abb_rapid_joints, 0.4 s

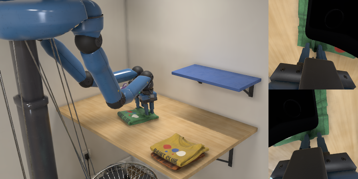R joints -17 21 80 -2 -98 -56, 553 -77 50, 5 -2 -100, 96 -29 6, 24. L joints -19 29 67 0 -93 -88, 588 41 49, 5 -2 -100, -96 29 -5, 24. Torso joints 673. Base. Camera -615 -1298 815, 61 71 -34, 75 -66 -4
T_ROB_R: MoveAbsJ [-17.1,20.8,79.8,-1.8,-98.0,-56.2], vmax, fine, tool0;
T_ROB_R: g_MoveTo 24.4;
T_ROB_L: MoveAbsJ [-19.0,28.6,67.3,0.0,-92.9,-87.9], vmax, fine, tool0;
T_ROB_L: g_MoveTo 23.8;
Set_torso [673.2];
Set_base [0.0,0.0,0.0];

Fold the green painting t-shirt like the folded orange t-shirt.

T_ROB_R: MoveAbsJ [-15.8,24.0,75.7,-2.9,-95.6,-57.6], vmax, fine, tool0;
T_ROB_L: MoveAbsJ [-18.9,33.0,60.6,0.1,-88.8,-88.0], vmax, fine, tool0;
